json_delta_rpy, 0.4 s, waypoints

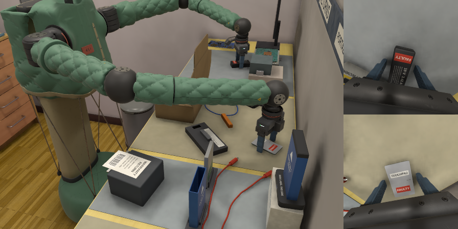R 1051 -210 14, 0 0 -100, 36 93 0, 80. L 788 474 19, 0 0 -100, -47 88 0, 73. Base. Camera 1112 -1143 711, -36 76 -54, 91 41 -4

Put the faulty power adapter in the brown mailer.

{"right": {"position": {"x": 0.8, "y": -0.7, "z": -0.1}, "grip": 0.66}, "left": {"position": {"x": 1.0, "y": -0.5, "z": -0.3}, "rotation": {"roll": 0.0, "pitch": -0.1, "yaw": 0.0}, "grip": 0.59}}
